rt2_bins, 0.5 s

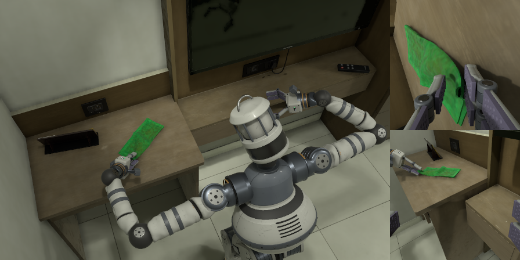R 344 -153 221, 46 82 -36, 84 -53 -13, 120. L 428 443 33, 62 -49 -62, -49 38 -79, 23. Camera -495 500 1462, 55 -21 -81, -37 -93 -1

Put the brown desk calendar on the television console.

0 128 128 128 128 128 128 0 109 144 139 128 128 128 207
